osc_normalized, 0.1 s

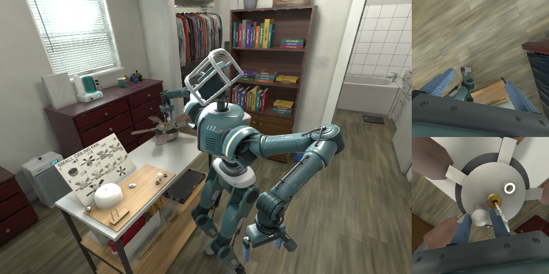R 51 -773 168, -1 -1 -100, 100 -4 -1, 39. L 210 528 231, 1 -1 -100, 99 -16 1, 110. Base. Camera 559 822 906, -41 -77 -49, -87 49 -4

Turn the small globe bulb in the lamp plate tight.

[0.000, 0.000, 0.000, 0.000, 0.000, -0.049, 0.46, 0.000, 0.000, 0.000, 0.000, 0.000, 0.000, -1.00, 0.000, 0.000, 0.000]
